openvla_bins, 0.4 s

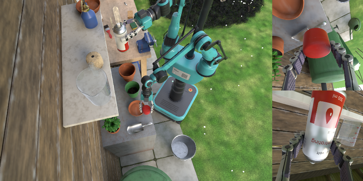R -78 -274 823, -83 55 -9, 53 74 -41, 64. L 77 149 1282, 2 82 58, 99 5 -10, 63. Camera 1422, -6 -45 -89

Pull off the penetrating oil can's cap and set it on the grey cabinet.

81 138 123 129 132 135 119 132 161 185 128 123 117 119
